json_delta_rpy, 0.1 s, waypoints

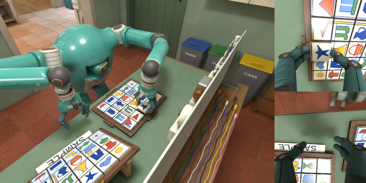R 421 -301 86, 0 0 -100, -14 99 0, 73, tips 0 -46 146, 12 44 147, -12 45 147. L 555 -9 58, -7 -1 -100, -99 -13 7, 51, tips 0 34 145, 12 -34 147, -12 -34 147. Base. Camera 907 -423 657, -51 52 -68, 70 71 2

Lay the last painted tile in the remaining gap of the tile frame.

{"right": {"position": {"x": -0.4, "y": 0.6, "z": -0.2}, "rotation": {"roll": 0.2, "pitch": 0.0, "yaw": 0.0}, "grip": 0.59, "thumb": {"thumb_x": 0.0, "thumb_y": -0.2, "thumb_z": 0.0}, "index": {"index_x": 0.0, "index_y": 0.4, "index_z": 0.0}, "middle": {"middle_x": 0.0, "middle_y": 0.4, "middle_z": 0.0}}, "left": {"position": {"x": -3.1, "y": 0.7, "z": -7.3}, "rotation": {"roll": 0.2, "pitch": 0.0, "yaw": 0.7}, "grip": 0.29, "thumb": {"thumb_x": 0.0, "thumb_y": -8.4, "thumb_z": -1.6}, "index": {"index_x": 0.0, "index_y": 6.8, "index_z": -1.0}, "middle": {"middle_x": 0.0, "middle_y": 6.2, "middle_z": -1.0}}, "base": {"forward": 0.1, "left": 0.1, "turn_left": 0.0}}
